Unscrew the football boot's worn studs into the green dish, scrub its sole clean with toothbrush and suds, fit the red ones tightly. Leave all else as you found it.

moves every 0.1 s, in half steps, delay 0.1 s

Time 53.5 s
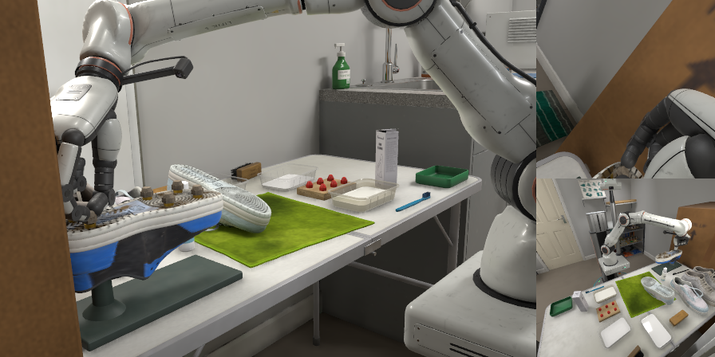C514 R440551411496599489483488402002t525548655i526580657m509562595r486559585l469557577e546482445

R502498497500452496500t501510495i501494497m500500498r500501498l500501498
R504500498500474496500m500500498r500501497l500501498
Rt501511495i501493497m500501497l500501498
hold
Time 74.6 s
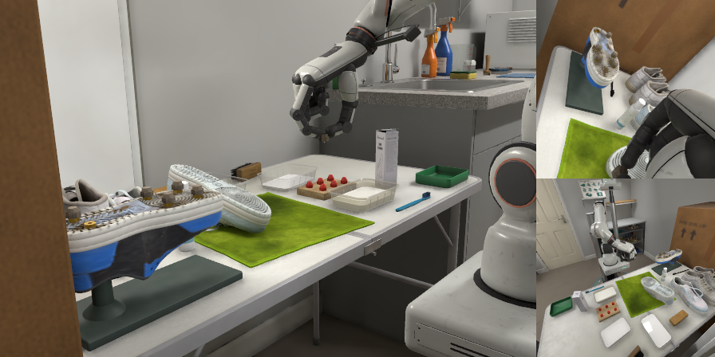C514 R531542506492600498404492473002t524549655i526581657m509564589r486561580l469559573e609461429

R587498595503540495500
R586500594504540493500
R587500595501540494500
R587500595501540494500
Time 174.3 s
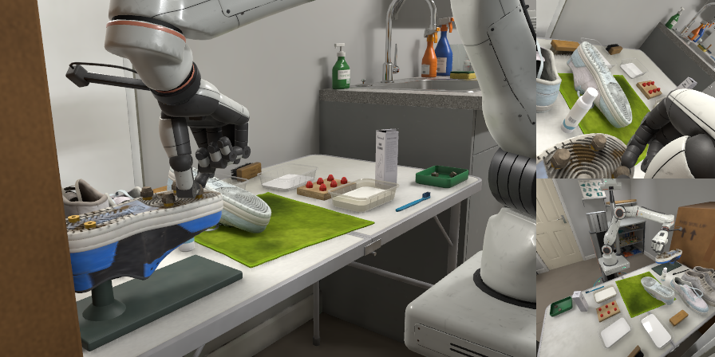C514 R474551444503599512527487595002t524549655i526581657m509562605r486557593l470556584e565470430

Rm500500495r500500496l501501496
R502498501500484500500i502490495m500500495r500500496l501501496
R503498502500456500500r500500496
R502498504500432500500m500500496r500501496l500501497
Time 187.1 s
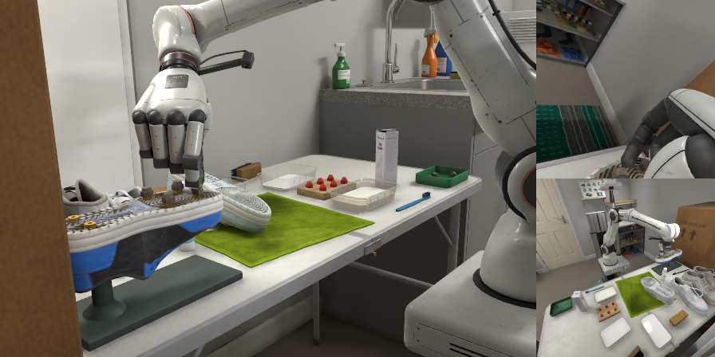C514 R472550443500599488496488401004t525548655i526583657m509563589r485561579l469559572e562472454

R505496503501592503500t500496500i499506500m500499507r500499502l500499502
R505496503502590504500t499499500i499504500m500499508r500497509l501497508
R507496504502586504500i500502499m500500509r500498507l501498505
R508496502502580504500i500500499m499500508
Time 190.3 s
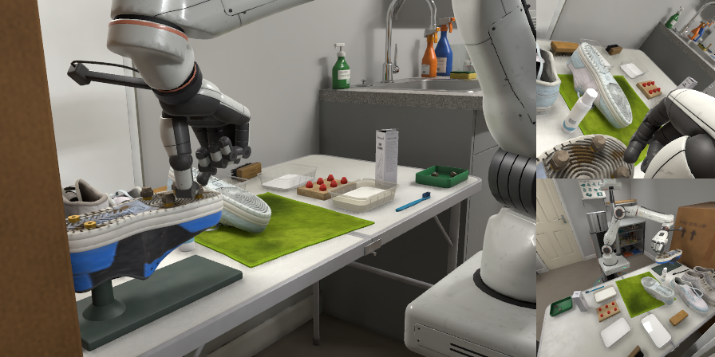C514 R474551444502599513527487595008t524545655i525588657m509561605r486557594l470555584e566470430

hold
Rt500502500i500498500
Rt500505500i500495500
hold
Rt500504500i501495500
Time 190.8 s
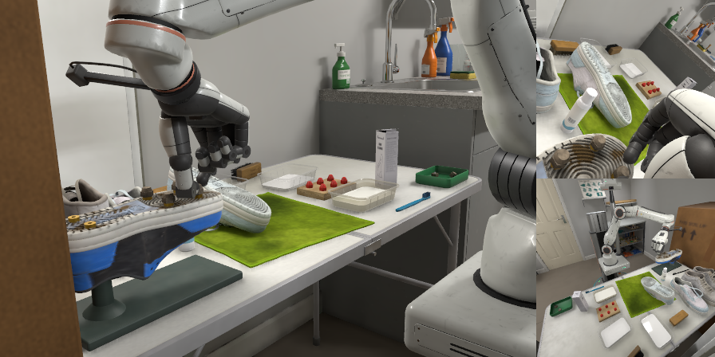C514 R474551444503599513527487595005t524548655i525587657m509561605r486557594l470555584e565470430

Rt500498500i501495500
Ri501495500
Rt500499499i500499499
Rt500504498i500497498m500500499r500500499
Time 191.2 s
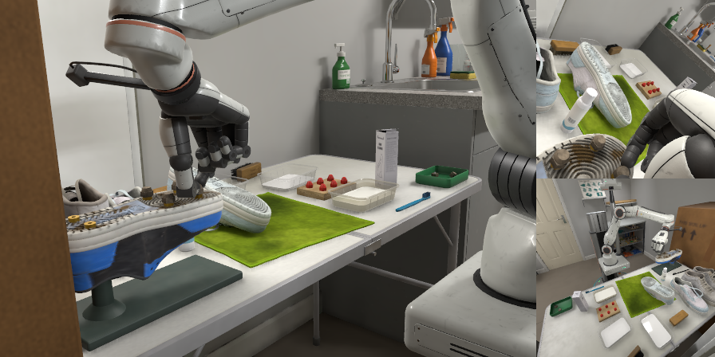C514 R474551444503599513527487595002t524548654i526581657m509561605r486557594l470555584e565470430

Rt501508497i501494496m500500496r500500496l501501497
Rt501509497i501492496m500499495l501501496
R502498501500496500500m500500495r500500496
R502498501500474500500t501509497i502491496m500500495r500500496l501501496
R502500504500446500500t501509496m500500496r500500496
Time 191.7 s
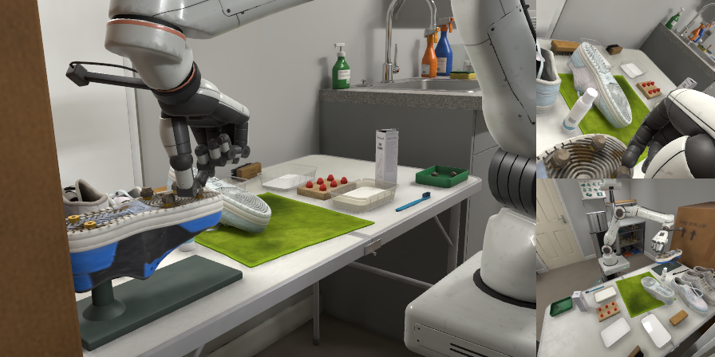C514 R474551444503599513526487596001t524549654i526581657m509561600r486557590l470556581e565470430

R502498504499424502500m500500496r500501496l500501497
R502498504499414502500i501491495m500500496r500501496l500501497
R501500503500412500500m500500496r500501496l500501497
R500500504500412500500m500501496r500501496l500501497
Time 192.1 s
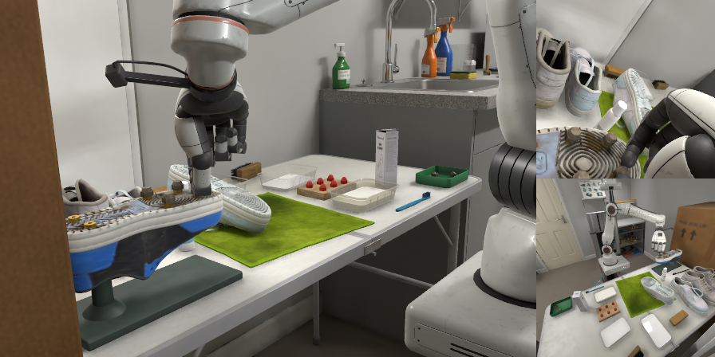C514 R473551444496599512468487594001t524549654i526581657m509561594r486558584l470558576e589462437

R502500504499414502500
R502500504499418502500m500502498r499502498l500501498
R501500503497428501500
R501500503497438501500
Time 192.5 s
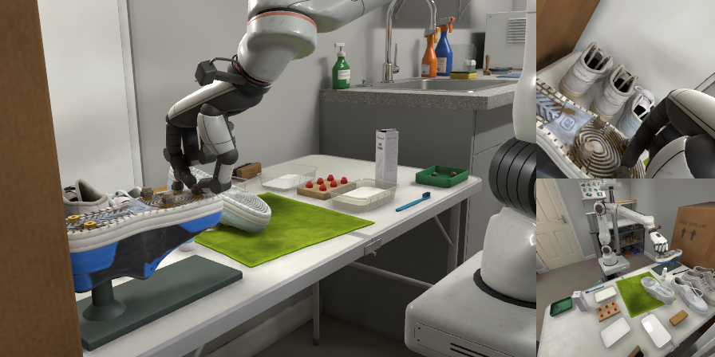C514 R473551444491599509422488562001t524549654i526581657m509563590r486559581l469559573e604460441

R502500501499448502500m500501499r500502499
R502500501499460502500
R502500501499466502500
R502500501499470502500
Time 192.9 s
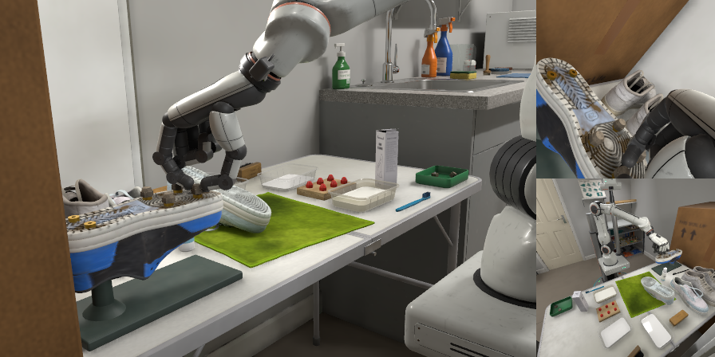C514 R473551445489599504404488526002t524550654i526582657m509564589r486561580l469559572e611460442

R502500501497474501500
R502500501497474501500
R502500501500474500500
R502500501500474500500
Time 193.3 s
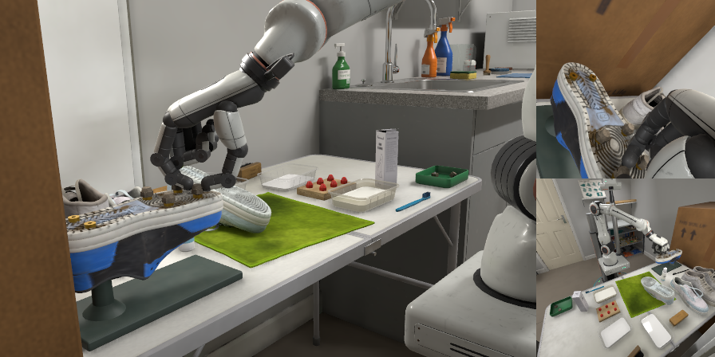C514 R472551445488599501401488502002t524550654i526582657m509564589r486561580l469559572e611460441

R502500501498472499500
R502500501498470499500
R501500498497466501500
R501500498497460501500
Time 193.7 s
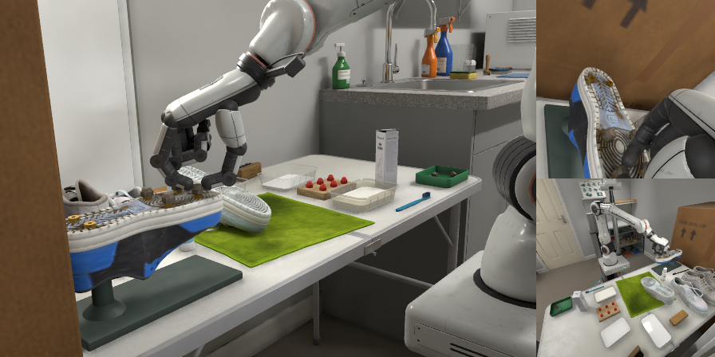C514 R472551445488599499403488480002t524550654i526582657m509564589r486561580l469559572e607460441

R500500500498454499500
R500500500498446499500
R500500500498438499500
R501500498498430499500
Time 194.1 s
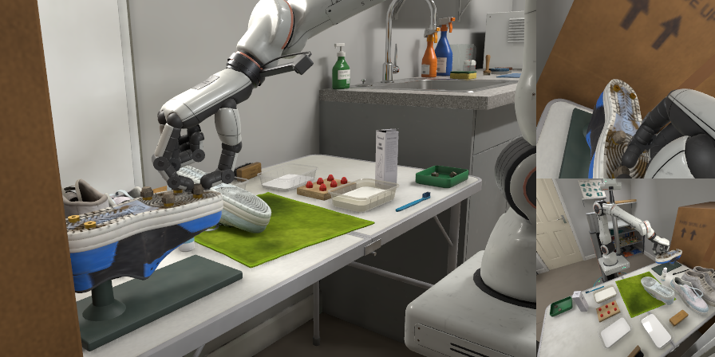C514 R472551444490599496414489451002t524550654i526582657m509564589r486561580l469559572e600460443

R501500498498420499500
R501500498497414498500
R501500498497410498500
R501500498499408497500
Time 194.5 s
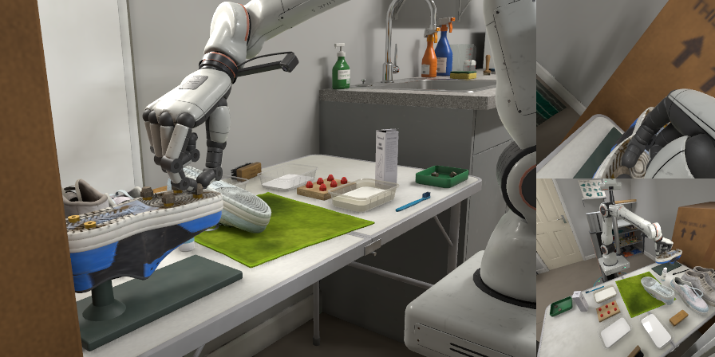C514 R472551444494599491455489411002t523549654i526581657m509564589r486561580l469559572e580464450

R501500498499418497500
R501500498499428497500
R501500498500454496500
hold
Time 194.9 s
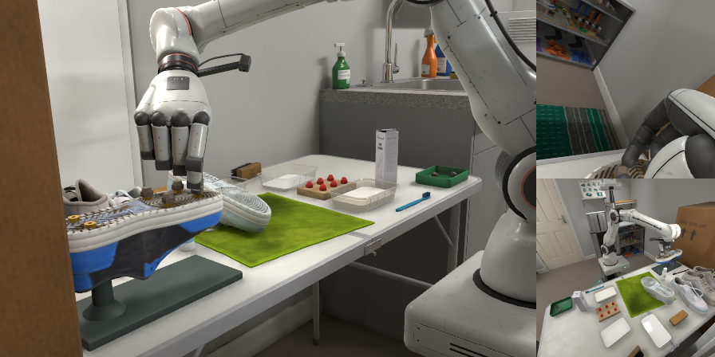C514 R472551443500599488516488402002t524549654i526581657m509564589r486561580l469559572e559473454

R503500499501496498500
hold
hold
R502498501t502508497i502492496
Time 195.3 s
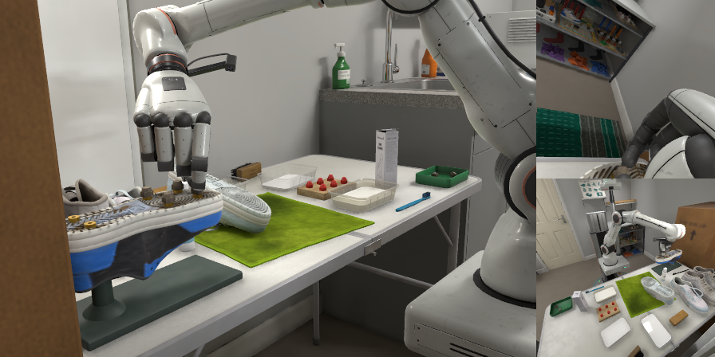C514 R472551443503599489524489404002t524549654i526581657m509564589r486561580l469559572e556475454

R502496501500506500500t501504498i501496498
R503492502500530500500t500499500i499500500
R503488502500558500500i500501500
R505488503502576501500t500498500i500502500
